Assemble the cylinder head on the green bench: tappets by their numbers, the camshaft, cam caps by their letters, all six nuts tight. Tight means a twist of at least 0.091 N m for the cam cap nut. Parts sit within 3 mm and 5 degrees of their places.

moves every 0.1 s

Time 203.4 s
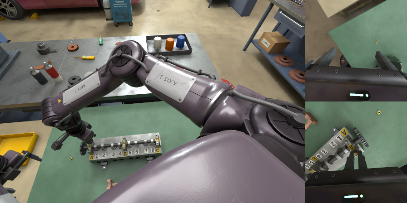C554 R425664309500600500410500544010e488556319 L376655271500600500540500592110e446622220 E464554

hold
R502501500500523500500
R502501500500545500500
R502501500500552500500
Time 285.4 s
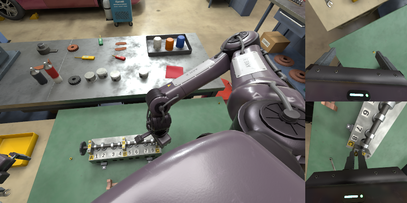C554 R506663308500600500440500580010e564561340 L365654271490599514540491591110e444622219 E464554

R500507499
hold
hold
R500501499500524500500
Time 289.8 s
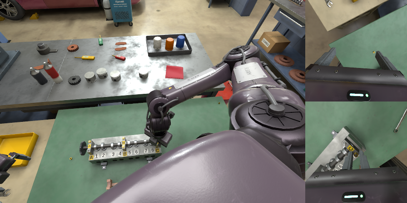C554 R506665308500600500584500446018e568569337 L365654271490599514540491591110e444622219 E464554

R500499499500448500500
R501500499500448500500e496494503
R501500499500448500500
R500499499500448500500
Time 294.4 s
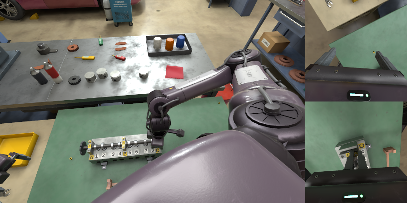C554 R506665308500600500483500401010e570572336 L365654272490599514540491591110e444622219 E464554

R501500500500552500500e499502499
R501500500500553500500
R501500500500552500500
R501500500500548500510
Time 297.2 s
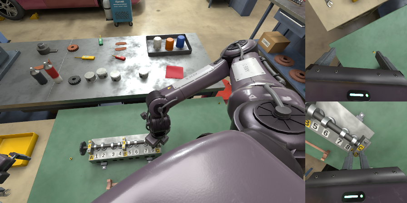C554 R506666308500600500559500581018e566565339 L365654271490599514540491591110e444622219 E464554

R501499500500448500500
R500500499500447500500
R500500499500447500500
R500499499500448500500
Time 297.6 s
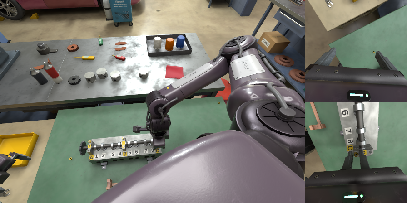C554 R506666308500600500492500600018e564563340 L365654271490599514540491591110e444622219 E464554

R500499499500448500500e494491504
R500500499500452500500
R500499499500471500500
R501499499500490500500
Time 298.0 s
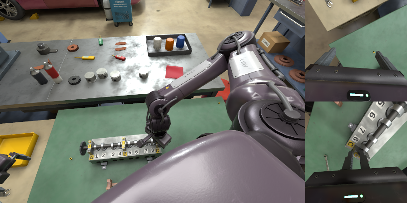C554 R506666308500600500426500567018e563561341 L365654271490599514540491591110e444622219 E464554

hold
R501500499500500500483
hold
hold
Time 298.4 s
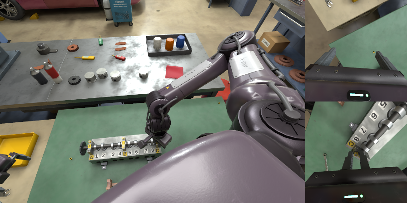C554 R506666308500600500425500566018e563561340 L365654271490599514540491591110e444622219 E464554

hold
hold
hold
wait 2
R500499499500522500500
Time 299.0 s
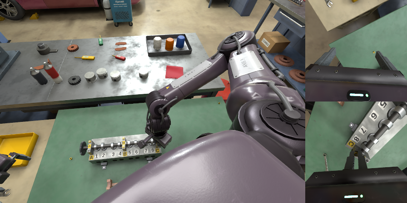C554 R506666308500600500425500566010e563561340 L365654271490599514540491591110e444622219 E464554

R500499499500545500500
R500499499500551500500
R500499499500552500500
R500499499500552500500
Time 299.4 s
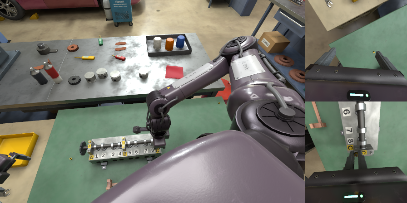C554 R506666308500600500499500600010e565564339 L365654271490599514540491591110e444622219 E464554

R500499500501551500500e500503499
R500499500501552500500
R500500500500552500500
R500500500500552500500
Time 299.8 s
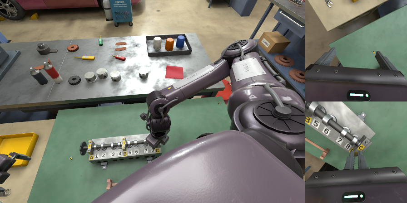C554 R506666308500600500571500571010e566566339 L365654272490599514540491591110e444622219 E464554

R500500501501551500500
R500500501501551500500e499502500
R500500501501552500500
R500500501500552500500
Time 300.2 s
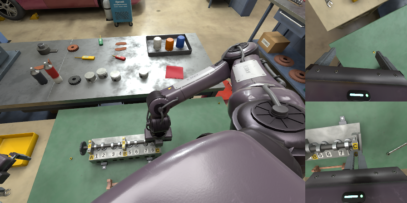C554 R506666308500600500600500499010e567568338 L365654272490599514540491591110e444622219 E464554

R501500501500552500500
R501500501500552500500
R501500501500552499500
R501500501500551499500e499501501
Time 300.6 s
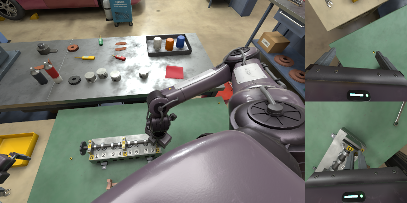C554 R505666308500600499569500427010e569570337 L365654272490599514540491591110e444622219 E464554

R502500501501551499500
R502500501501552499500
R502500500500552500500
R502500500500552500500
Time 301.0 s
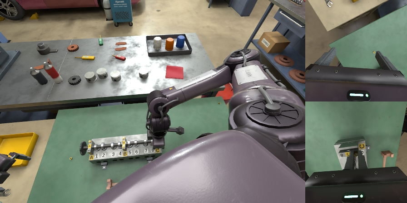C554 R505666308500600500496500400010e570571336 L365654272490599514540491591110e445622219 E464554

R502500500500551499500
R502500500500552499500e498502500
R502500499500552500500
R502500499500552500500
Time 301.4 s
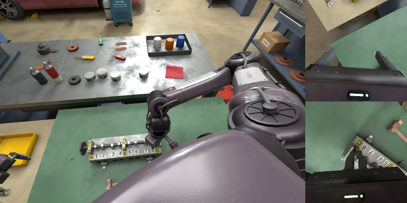C554 R506666308500600500425500433010e571573335 L365654271490599514540491591110e445622219 E464554

R502500499500548500510
R502500499500529500508
hold
R501500499500501499500
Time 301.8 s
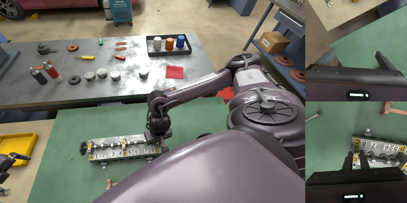C554 R506666309500600500407500464020e571574334 L365654271490599514540491591110e444622219 E464554

R500500499500500500500
R500499499
R501499498500496500500
R500499498500477500500
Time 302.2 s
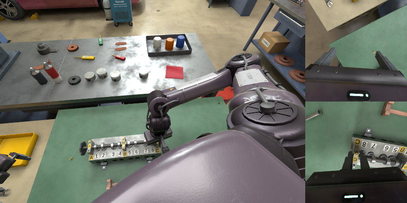C554 R506666308500600500407500462018e571574334 L365654271490599514540491591110e444622219 E464554

R500499499500456500500e496496503
R500500499500447500500
R500500499500446500500
R500499499500446500500
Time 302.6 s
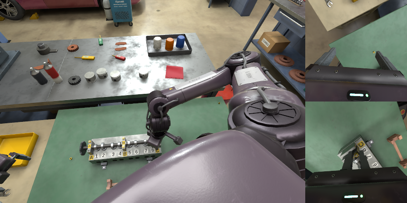C554 R506666308500600500468500405018e570573335 L365654271490599514540491591110e444622219 E464554

R500499499500445500500e496494504
R501500499500446500500
R500499500500446500500
R500499499500446500500
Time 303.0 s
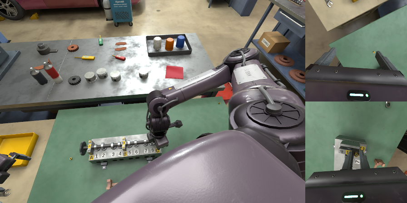C554 R506666308500600500549500413018e569571336 L365654271490599514540491591110e444622219 E464554

R500499499500445500500e495496503
R500500499500445500500
R501500499500446501500
R501499499500446501500e498494502
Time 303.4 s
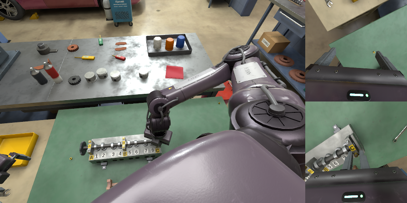C554 R506666308500600500598500478018e568569337 L365654271490599514540491591110e444622219 E464554

R500499499500446500500
R500499499500446500500
R500500499500446500500e496495503
R501500499500446500500
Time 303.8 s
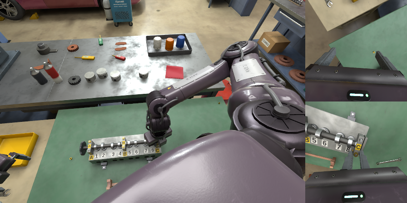C554 R506666308500600500582500558018e567567338 L365654271490599514540491591110e444622219 E464554

R500499500501446500500
R501499499500446500500e496494503
R500499499500449500500
R500500499500469500500
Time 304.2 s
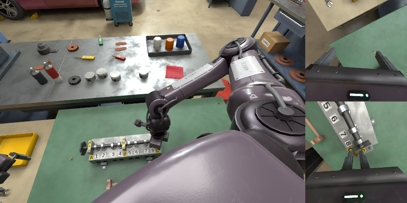C554 R506666308500600500519500598018e565565339 L365654271490599514540491591110e444622219 E464554

R500500499500490500500
hold
R500499499500500501483
hold
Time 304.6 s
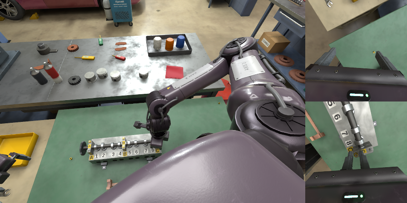C554 R506666308500600500515500599018e565564339 L365654271490599514540491591110e444622219 E464554

hold
hold
hold
hold
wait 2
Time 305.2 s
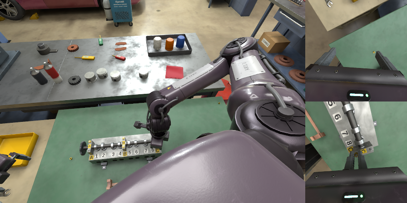C554 R506666308500600500515500599010e565564339 L365654271490599514540491591110e444622219 E464554

R501500500500521500500
R501500500500543500500
R501500500500549500500e499502499
R501500500500550500500
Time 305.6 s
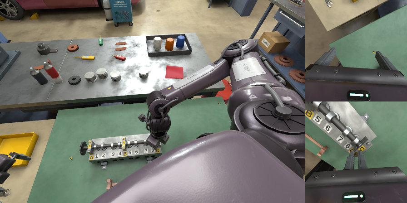C554 R506666308500600500562500579010e566566339 L365654272490599514540491591110e444622219 E464554

R501500500500550500500
R501500500500550500500
R501500500500550500500
R501500500500549500500
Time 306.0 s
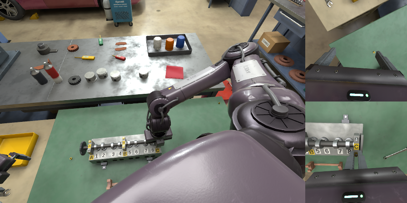C554 R506666308500600500599500513010e568568338 L365654272490599514540491591110e444622219 E464554

R501500500500549500500
R501500500500550500500e500501500
R501500500500550500500
R501500500500549500500
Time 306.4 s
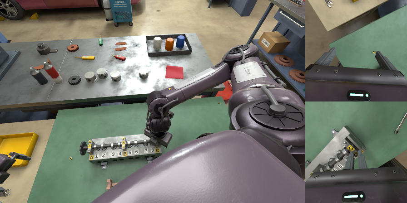C554 R506666308500600500581500441010e568569337 L365654272490599514540491591110e444622219 E464554

R501500500500549500500
R501500500500550500500
R501500500500550500500
R501500500500550500500e500502499
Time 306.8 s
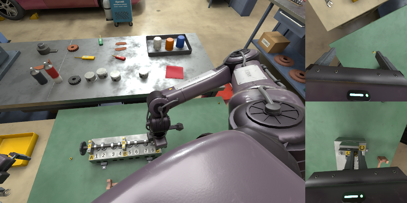C554 R506666308500600500517500401010e570572336 L365654272490599514540491591110e444622219 E464554

R501500500500549500500
R501500500500549500500
R501500500500550500500
R501500500500550500500
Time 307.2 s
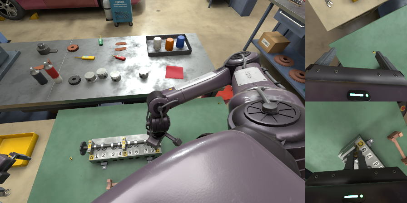C554 R506666308500600500444500417010e570573335 L365654272490599514540491591110e444622219 E464554

R501500500500550500500e501502499
R501500500500546500510
R501500500500528500508
hold
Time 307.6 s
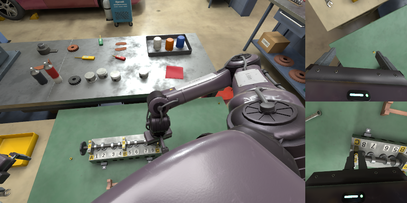C554 R506666308500600500407500463010e571575334 L365654272490599514540491591110e444622219 E464554

R501500499500501500500
R500500498500496500500
R500500498500477500500
R500500498500456500500
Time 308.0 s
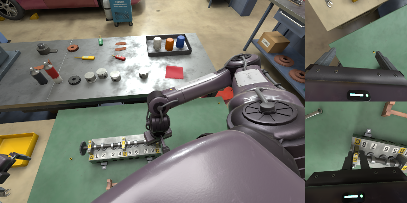C554 R506666308500600500412500453018e571574334 L365654271490599514540491591110e444622219 E464554

R501500499500447500500e497495504
R501500499500446500500
R500500499500446500500
R500500499500446500500
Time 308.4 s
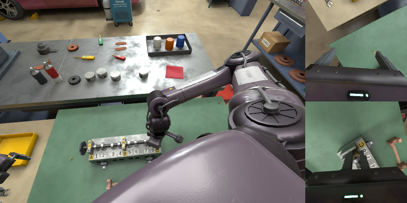C554 R506666308500600500465500406018e570572335 L365654271490599514540491591110e444622219 E464554

R500500499500445500500e496495503
R500500499500446500500
R500500499500446500500
R500500499500445500500
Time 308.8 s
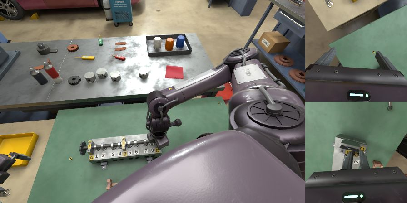C554 R506666309500600500546500411018e569571336 L365654272490599514540491591110e444622219 E464554

R500500499500445500500e496494504
R500500499500445500500
R500500499500446500500
R500500499500446500500
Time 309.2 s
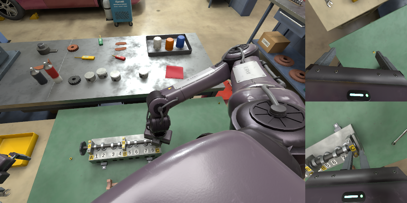C554 R506666308500600500597500475018e568568337 L365654271490599514540491591110e444622219 E464554

R500500499500446500500
R500500499500445500500e495495503
R500499499500445500500
R499499499500446501500
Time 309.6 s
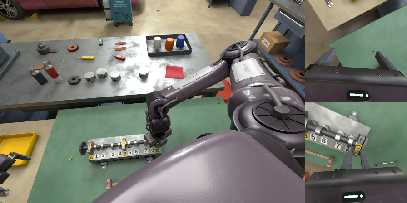C554 R506666308501600500577499564022e566567338 L365654271490599514540491591110e444622219 E464554

R498499501500446501500e496493503
R496499502500449501490
R493498502501468502490
R490498500501489502479
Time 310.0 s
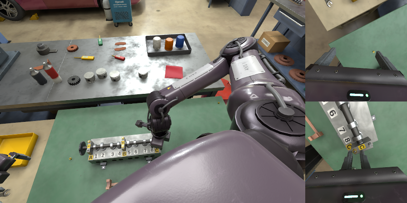C554 R507666308502600500520500598020e564564339 L365654272490599514540491591110e443622219 E464554

hold
hold
hold
R489498499500500504500
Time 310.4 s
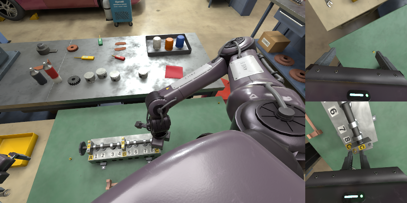C554 R507666308504600500518499598019e563564339 L364654271490599514540491591110e443622219 E464554

hold
hold
R493498500
R497498499500500504510
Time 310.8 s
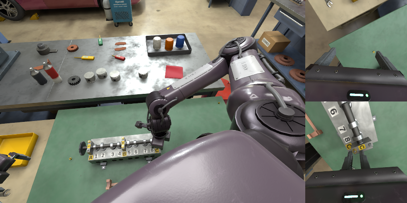C554 R508666308503600500518500598019e564564339 L364654271490599514540491591110e443622219 E464554

R498498499500500503504
hold
hold
hold
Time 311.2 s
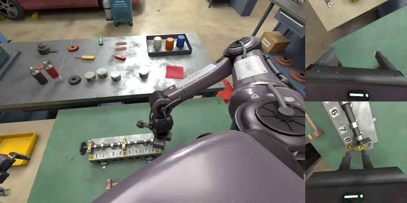C554 R509666308501600500518500598025e567564339 L365654272490599514540491591110e444622219 E464554

R498497499
R497496499
R496497499
R495499499501499500500
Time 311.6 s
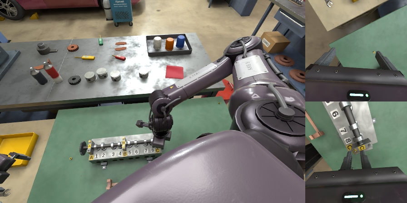C554 R508665308500600500518500598023e567564339 L365654271490599514540491591110e444622219 E464554

R495500499501498500500
R495501499500498500500
hold
hold
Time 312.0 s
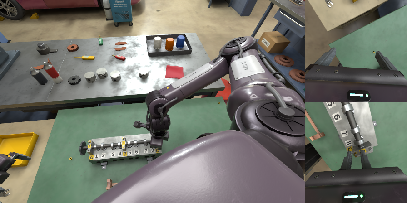C554 R506666308500600500515500599023e565564339 L365654271490599514540491591110e444622219 E464554

hold
R501499498
R501498498500500500477
hold
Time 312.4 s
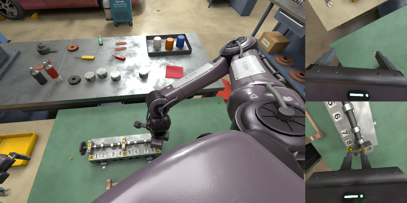C554 R506665308500600500515500599023e565564339 L365654271490599514540491591110e444622219 E464554

hold
hold
hold
hold
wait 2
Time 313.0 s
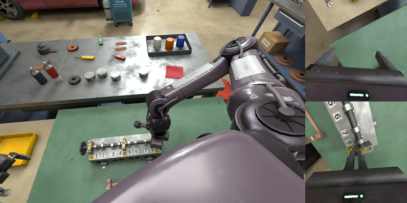C554 R506665308500600500515500599010e565564339 L365654271490599514540491591110e444622219 E464554

R500499499500521500500
R500499499500542500500
R500499499500548500500e501502499
R500499500501548500500
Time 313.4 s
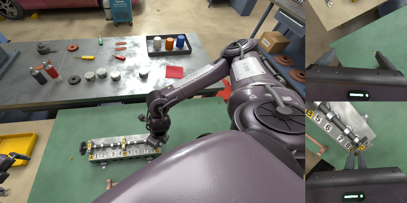C554 R506665308500600500554500584010e566565339 L365654271490599514540491591110e444622219 E464554

R500499500501548500500
R500499500501548500500
R500499500501549500500
R500499500500549500500e501503499
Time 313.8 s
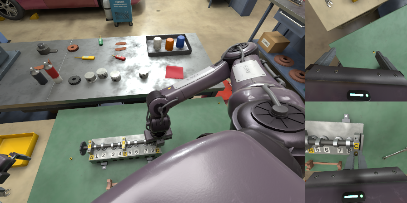C554 R506666308500600500599500516010e567568338 L365654271490599514540491591110e444622219 E464554

R501499500500548500500
R501499500501548500500
R501499500501549500500
R501499500500549500500e500502499
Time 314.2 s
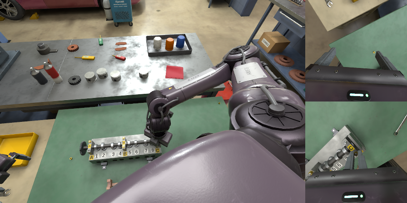C554 R506666308500600500583500444010e569570337 L365654271490599514540491591110e444622219 E464554

R501499500500548500500
R501499500500548500500
R501499500500548500500
R501499500500547500500
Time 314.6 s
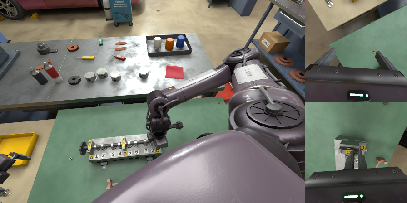C554 R505665308500600500523500403010e570571336 L365654271490599514540491591110e444622219 E464554

R502499500500540500500e500501499
R502499499500531499500
R502499499500528499500
R501499499500528500500
